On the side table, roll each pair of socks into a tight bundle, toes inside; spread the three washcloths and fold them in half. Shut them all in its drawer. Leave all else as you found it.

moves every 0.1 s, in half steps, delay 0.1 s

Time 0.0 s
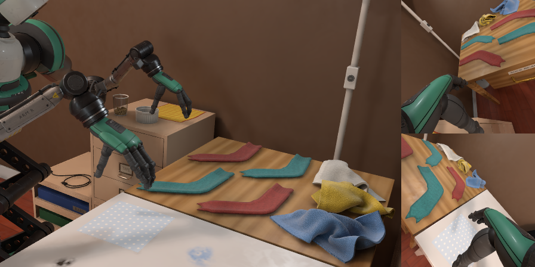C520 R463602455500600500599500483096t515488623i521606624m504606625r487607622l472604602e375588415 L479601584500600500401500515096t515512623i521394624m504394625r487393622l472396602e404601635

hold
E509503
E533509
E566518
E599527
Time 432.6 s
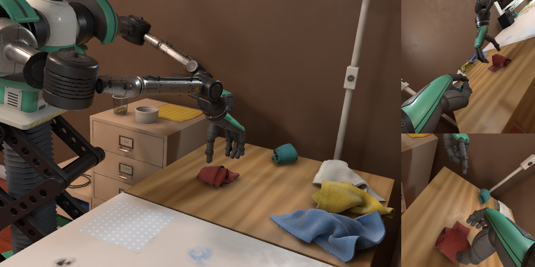C520 R519607509496600496569506573071t515504624i521590626m504590625r487591622l473590609e441547441 L522602574522592468446539575000t533422594i529390621m506459564r490463559l478462554e439544659

R488508492t500497500i500503500m500503500r500503500l500504498 L524464558502496502500
R488508490502500500500t500495500i500505500m500506500r500506500l500505498 L522466559503496504500
R488510490504498499500m500503500r500503500 L522466557503494504500
R492518493504500497500 L520470549502494502500
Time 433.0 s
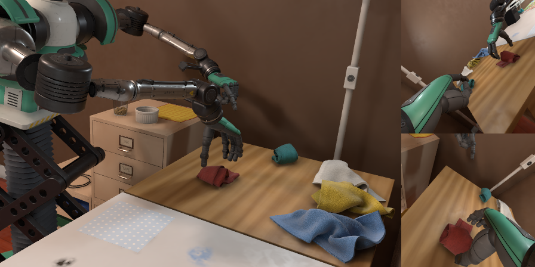C520 R516609507497600497568504573082t515498624i521596626m504595625r487596622l472597606e438548438 L527595586522593470443537574000t533422594i529390621m506459564r490463559l478462554e437536661

R497526496504500497500i500499500 L516476538502496502500
R498530498504500497500t500501500 L513480534502498502500
R500530498503500495500m500499500r500499500l500499500 L513480534502496502500
R498530500503500495500t501504501 L513480534
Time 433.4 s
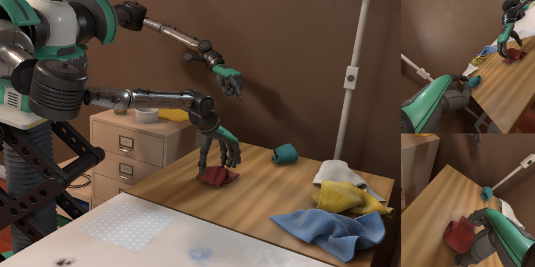C520 R516616506500600500568500573083t515498625i521595626m504596625r487597622l472597606e436552437 L531589596522594473440535572000t533422594i529390621m506459564r490463559l478462554e435530662

R498528498504500497500t501500500i500501500m500501500 L512480530502498500500
R500518498i499500500m500499500 L508488519502498500500
Rm500499500
Ri500499500m500499500
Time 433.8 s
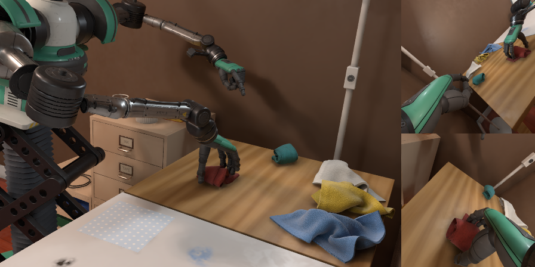C520 R516620506501600501568498573082t515498625i521596626m504596625r487596622l472596606e435554437 L532587600522594474440534572000t533422594i529390621m506459564r490463559l478462554e434529662

L498500500
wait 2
L500500500
Ri500501500r500496500l500497502
Rt500505501i500499500m500499500r500494500l500496502
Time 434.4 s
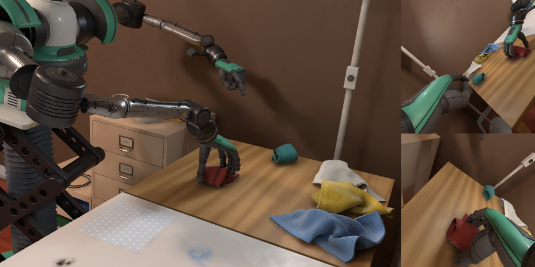C520 R516620506501600501568498573082t515498625i521595626m504595625r487596622l472596606e435554437 L532587600522594474439534572000t533422594i529390621m506459564r490463559l478462554e434529662

R498500500502500498500t500501500i500500499r500500499
Rt500504500i500496500m500496500r500498500
Ri500496500m500495500r500497500l501498501
Rt499503500i500494500m500495500
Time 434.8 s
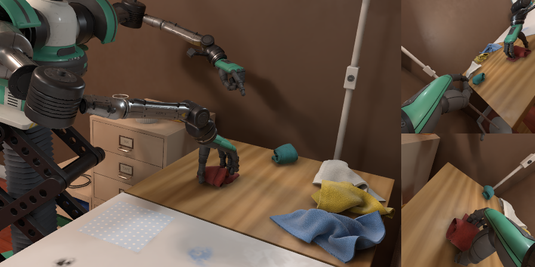C520 R515620506502600502568497573076t516501625i521593625m504593625r487592622l472592608e434554437 L532587600522594474439534572000t533422594i529390621m506459564r490463559l478462554e434529662

Rt499503500m500495500r500495500l500496501
Rt500503500i500495500m500496500
Ri500495500m500495500r500495500l500496500
R500498498t500503500m500496500
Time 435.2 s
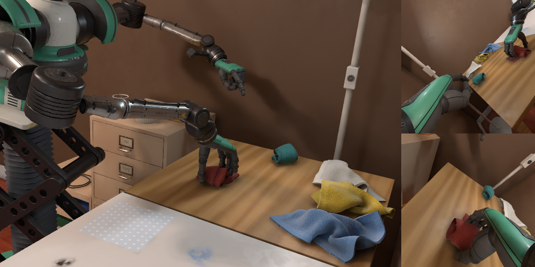C520 R515620506502600502568497573066t515505625i521585625m504586625r487586622l472587609e434554437 L532587600522594474439534572000t533422594i529390621m506459564r490463559l478462554e434529662

Rt500503500i500495500m500495500r500495500l500496500
R498498498502500500500t500503500r500497500
R498500500t500507500i500495500m500495500r500496500l500496500
Rt500502500i500499500m500499500r500494500l500494500
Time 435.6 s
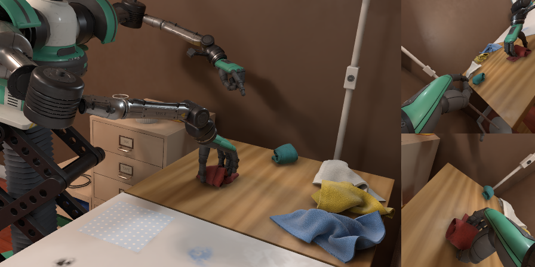C520 R515620506502600503568496573056t515509625i521580625m504581626r487581622l472583609e434555436 L532587600522594474439534572000t533422594i529390621m506459564r490463559l478462554e434529662

Rt500505500i500497500m500498500r500494500l500494500
Rt500505500i500496500m500497500r500494500l500494500
hold
Rt500504499i500496499m500496499r500496500l500496500
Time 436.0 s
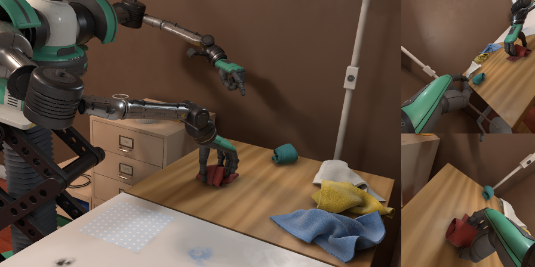C520 R515620506502600503568496573047t515515625i521576625m504578626r487574622l472576609e434555436 L532587600522594474439534572000t533422594i529390621m506459564r490463559l478462554e434529662

Rt500504499i500495499m500496499r500496500l500496500
Rt500504500i500496500m500496500r500496500l500496500
Rt500503500i500497500m500497500r500497500l500497500
Ri500497500m500497500r500497500l500497500
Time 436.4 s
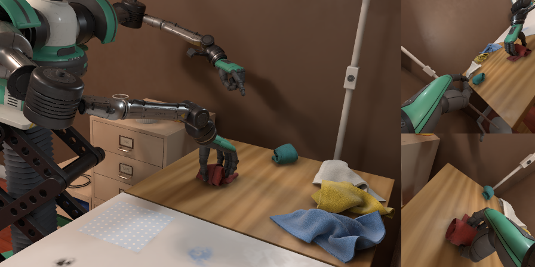C520 R515620506502600503568496573039t515519624i521572625m504573625r487570622l472571609e434555436 L532587600522594474439534572000t533422594i529390621m506459564r490463559l478462554e434529662

Rt500502500m500497500r500496500l500497500
Rt500501500l500497500
Ri500499500m500498500
Ri500499501r500498500l500498500
hold
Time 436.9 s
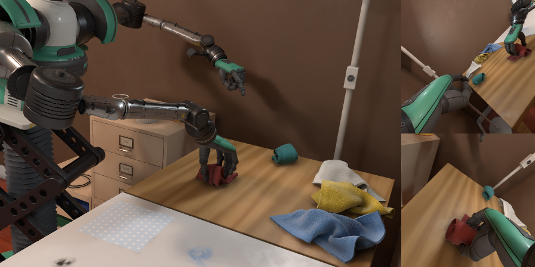C520 R515620506502600503568496573034t515520624i521570625m504570625r487565622l472567609e434555436 L532587600522594474439534572000t533422594i529390621m506459564r490463559l478462554e434529662

R503500514i500498500m500499500r500498500l500498500
R504500530500498500500t500501500m500498500l500498500e517496515
R506500538
R508498537r500499500
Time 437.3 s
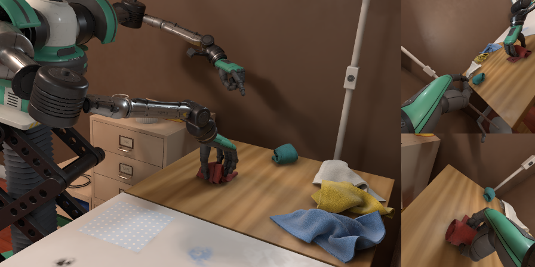C520 R516620511502600503568496574033t515520624i521568625m504568625r487563622l472565609e437554439 L532587600522594474439534572000t533422594i529390621m506459564r490463559l478462554e434529662

R508498537i500499500
R506498538500498498500r500499500l500499500
R506500538
R508500537500498500500m500499500
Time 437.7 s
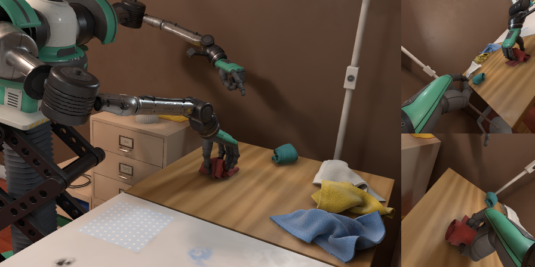C520 R518620519503600503567496574032t515521624i521567625m504568625r487562622l472564609e441555444 L532587600522594474439534572000t533422594i529390621m506459564r490463559l478462554e434529662

R508500537t500501500
R508498537
R506498538i500499500r500499500
R506498538500498500500
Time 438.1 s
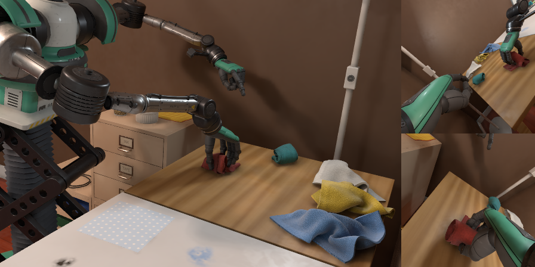C520 R519620526502600503567497575031t515521624i521567625m504567625r487562622l472564609e443556449 L532587600522594474439534572000t533422594i529390621m506459564r490463559l478462554e434529662

R506500538t500501500l500499500e517494531
R508500537e517494531
R508498539t500502500m500499500
R506500540i500499500
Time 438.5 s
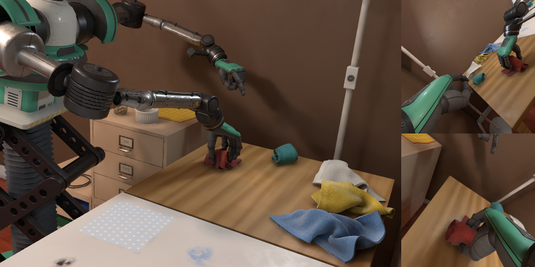C520 R521620534502600503566497575031t515521624i521567625m504567625r487561622l472563609e447555455 L532587600522594474439534572000t533422594i529390621m506459564r490463559l478462554e434529662

R507498542r500499500
R507500542500498498500
R507500542i500499500m500499500l500499500
R507498542
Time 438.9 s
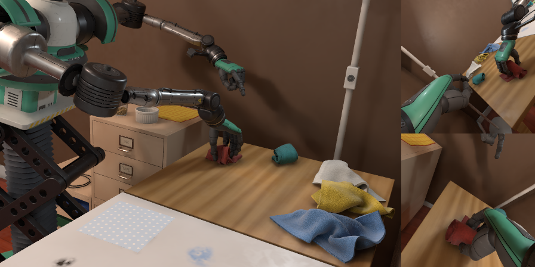C520 R522620543502600502565497576029t515522624i521566625m504566625r487560622l472563609e449556462 L532587600522594474439534572000t533422594i529390621m506459564r490463559l478462554e434529662

R507498542t500502500
R509500541i500499500r500499500
R509500541m500499500
R507498542500498500500i500498500l501499500
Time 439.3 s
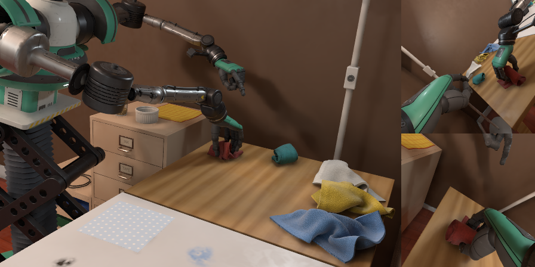C520 R524620552502600502565497576028t515523625i521566625m504565625r487560622l472562609e452557471 L532587600522594474439534572000t533422594i529390621m506459564r490463559l478462554e434529662

R507498542r500499500e509494543
R507498542t500502500m500499500
R509498541r500499500l500499500
R506500540i500499500m500499500
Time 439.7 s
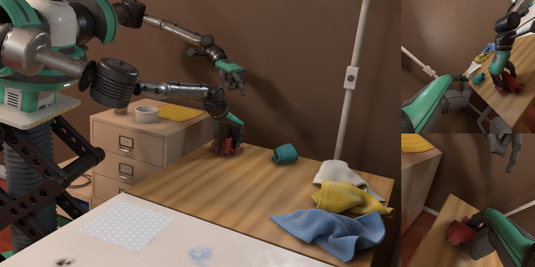C520 R526620562502600502564497576026t515524625i521564625m504564625r487559622l473561609e453556483 L532587600522594474439534572000t533422594i529390621m506459564r490463559l478462554e434529662

R503500526t500502500i500498500m500499500r500499500l500499500
hold
Rm500498500r500499500l500499500
Rt500503499r500499500l500499500
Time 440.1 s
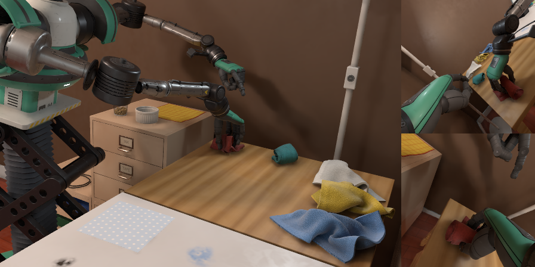C520 R526620566502600503565497576024t515524625i521563626m504564625r487558622l473560609e453556486 L532587600522594474439534572000t533422594i529390621m506459564r490463559l478462554e434529662

Ri500498499r500498500l500498500
Rt500502500i500499500m499500500r500501500l499500500
Rt500496500i500506500m500506500r500509501l499509501
Rt500491500i500513500m500513500r500519500l499518501
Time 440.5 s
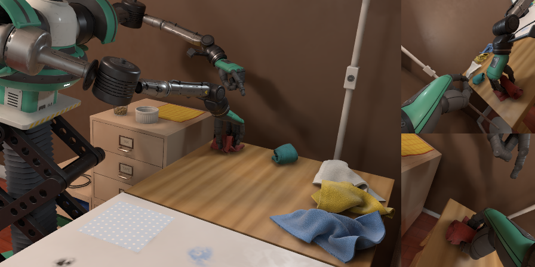C520 R526620566502600503564497576024t515525624i521564626m504564625r487560622l472561609e453556486 L532587600522594474439534572000t533422594i529390621m506459564r490463559l478462554e434529662

Rt500490500i500515500m500515500r500515500l500517501
Rr500510499l501512499
R500498500r500507500l501507499
Rr500505500
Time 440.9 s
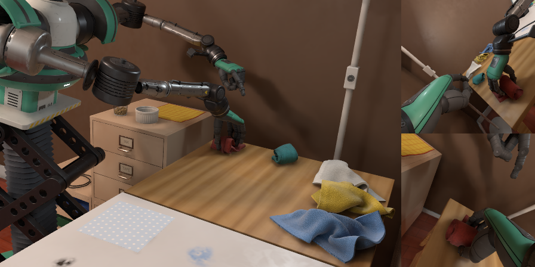C520 R526620566502600503564497576048t515515624i521579626m504579625r487576622l472579610e453556486 L532587600522594474439534572000t533422594i529390621m506459564r490463559l478462554e434529662

hold
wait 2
Rt500497500i500503500m500503500r500503500l500503500
hold
hold
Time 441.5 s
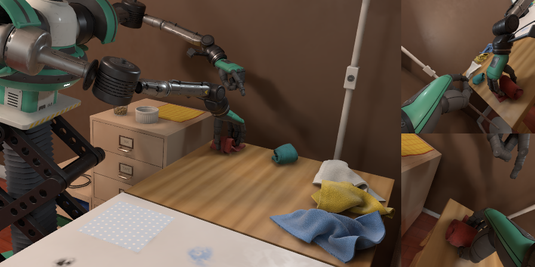C520 R526620566502600503565497576053t515513624i521581626m504581625r487581622l472584609e453556486 L532587600522594474439534572000t533422594i529390621m506459564r490463559l478462554e434529662

hold
Rt500496500i500503500m500504500r500504500l500503500
hold
Ri500503500
hold
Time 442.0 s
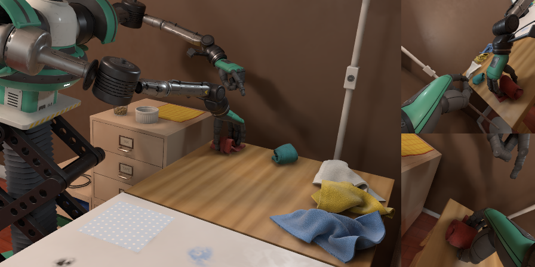C520 R526620566502600503564497576061t515509625i521584626m504585625r487585622l472587609e453556486 L532587600522594474439534572000t533422594i529390621m506459564r490463559l478462554e434529662

R500498500t500497500i500504500m500503500r500503500l500503499
Rt500497500
hold
hold
Rt500496500i500503500m500503500r500504500l500503499
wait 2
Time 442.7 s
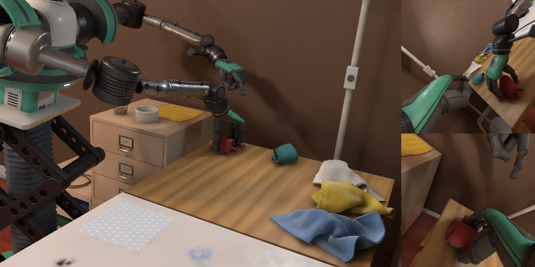C520 R526620566502600503565497576071t515504625i521590626m504589625r487590622l472592608e453556486 L532587600522594474439534572000t533422594i529390621m506459564r490463559l478462554e434529662

hold
Rt500497500i500504500m500504500r500503500l500503499
R500498500t500497500
hold
hold
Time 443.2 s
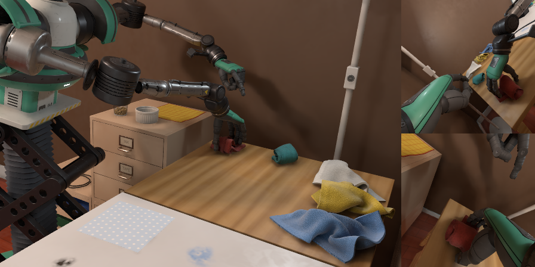C520 R526620566502600503564497576079t515500625i521594626m504594625r487594622l472595607e453556486 L532587600522594474439534572000t533422594i529390621m506459564r490463559l478462554e434529662

R500490500t500499500m500501500r500501500
R500468500
R500452498t500498500i500501500m500502500r500502500l500501500
R498448498t500499500
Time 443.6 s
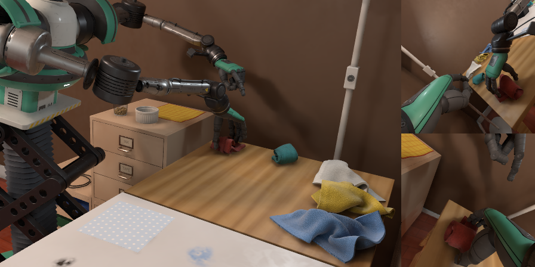C520 R527615566502600503564497576081t515499624i521595626m504595625r487595622l472596607e454554485 L532587600522594474439534572000t533422594i529390621m506459564r490463559l478462554e434529662

R500446500t500498500i500502500r500502500l500502499
R500446500t500499500e507470492
R500456500
R498478500l500502499
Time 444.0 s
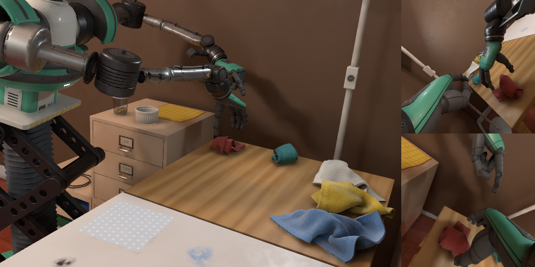C520 R527605566502600503564497576085t515497624i521597626m504596625r487597622l472596607e455549483 L532587600522594474439534572000t533422594i529390621m506459564r490463559l478462554e434529662

hold
hold
R499492474500510498500t500502500i500499500m500498500r500499500l499500500
R497484447502520498500t500503500m500499500r500495500l500498501
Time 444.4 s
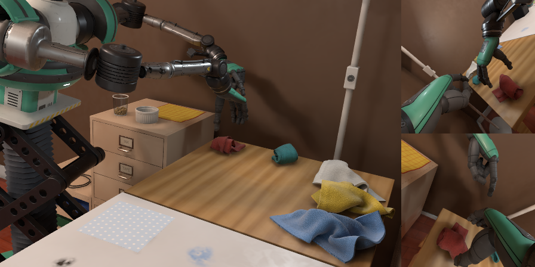C520 R526602566502600503564497576085t515497624i521597626m504596625r487597622l473596607e455548483 L532587600522594474439534572000t533422594i529390621m506459564r490463559l478462554e434529662

R497480435502522498500t500510501i500496500m501497500
R497482435502522498500t500503500m500495500r500498500l500498501
R497482437502524500500t500503500i500496500m500495500r500496500e490482441
R497482437502524500500t500501499i500496500m500495500l500496501
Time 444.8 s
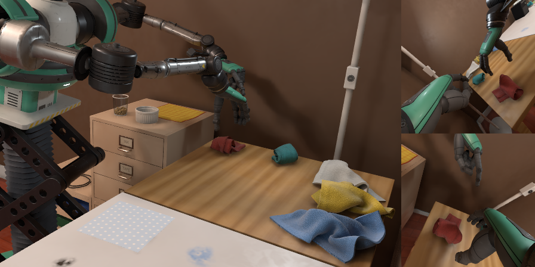C520 R526598552505600503577494564074t515503625i521593626m504592625r487593622l472593608e453545466 L532587600522594474439534572000t533422594i529390621m506459564r490463559l478462554e434529662

R497480437502522498500t500503500i500496500m500496500r500496500l500497501
R495480438502522498500t500504500i500496500m500495500r500496500l500496501
R495480438502524498500t500504500i500496500m500496500r500496500
R497480437502524498500t500504500i500496500m500497500r500496500l500497500
